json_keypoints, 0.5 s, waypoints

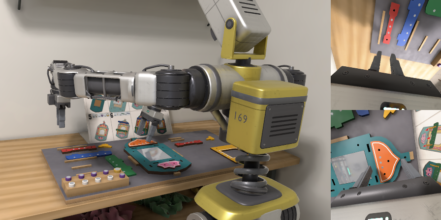R 538 38 61, 0 33 -94, 100 0 0, 82. L 575 378 137, -1 0 -100, -100 0 1, 25. Base. Camera -610 630 509, 83 -50 -25, -50 -86 7
{"right": {"points": [538.0, -1.2, 174.7, 487.5, 38.3, 61.3, 589.1, 38.0, 61.5]}, "left": {"points": [575.3, 377.6, 256.7, 551.9, 378.1, 136.8, 597.3, 378.0, 136.5]}, "base": [0.0, 0.0, 0.000]}

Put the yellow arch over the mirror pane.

{"right": {"points": [460.2, -148.5, 188.0, 422.3, -128.5, 69.7, 497.9, -128.5, 69.6]}, "left": {"points": [575.6, 377.1, 257.1, 552.2, 377.7, 137.3, 597.6, 377.6, 137.0]}, "base": [-0.2, 0.0, 0.000]}
